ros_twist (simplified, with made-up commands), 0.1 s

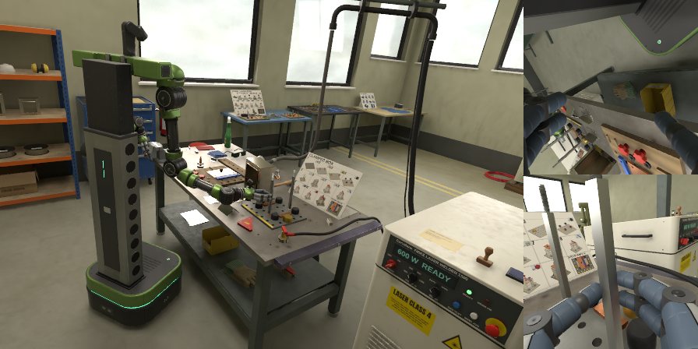R 225 -769 878, 32 -95 1, -95 -32 0, 11, tips 0 -15 144, 12 12 146, -12 12 147. L 251 97 903, -31 -66 -69, 68 35 -64, 89, tips 0 54 145, 12 -53 147, -12 -53 147. Base. Camera -1273 -1316 1617, 86 35 -36, 41 -91 10

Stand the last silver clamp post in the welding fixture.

right_twist: {linear: {x: 0.000, y: -0.004, z: -0.002}, angular: {x: 0.00, y: 0.00, z: 0.00}}
right_gripper: {position: 0.011}
right_thumb: {thumb_x: 0.000, thumb_y: -0.045, thumb_z: 0.016}
right_index: {index_x: 0.000, index_y: 0.045, index_z: 0.015}
right_middle: {middle_x: 0.000, middle_y: 0.051, middle_z: 0.016}
left_twist: {linear: {x: 0.000, y: 0.000, z: 0.000}, angular: {x: 0.00, y: 0.00, z: 0.00}}
left_gripper: {position: 0.089}
left_thumb: {thumb_x: 0.000, thumb_y: 0.000, thumb_z: 0.000}
left_index: {index_x: 0.000, index_y: 0.000, index_z: 0.000}
left_middle: {middle_x: 0.000, middle_y: 0.000, middle_z: 0.000}
cmd_vel: {linear: {x: 0.000, y: 0.000}, angular: {z: 0.00}}
